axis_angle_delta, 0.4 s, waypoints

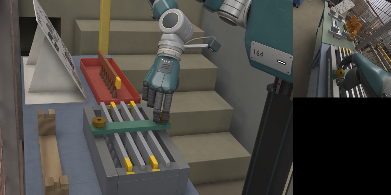R 421 -31 122, 1 0 -100, 78 63 1, 35, tips 15 22 124, 24 72 125, 6 72 125, -10 40 66, -22 39 60. Base. Camera 968 573 549, -57 -70 -43, -80 59 10

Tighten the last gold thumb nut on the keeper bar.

position: 0.0 -0.1 0.0; rotation: 0.44 0.33 -0.83 0.4; gripper: 3.3; thumb: 0.0 0.2 0.0; index: 0.0 -0.3 0.0; middle: 0.0 -0.3 0.0; ring: 0.0 0.0 0.0; little: 0.1 0.0 -0.1
base: 0.0 0.0 0.0
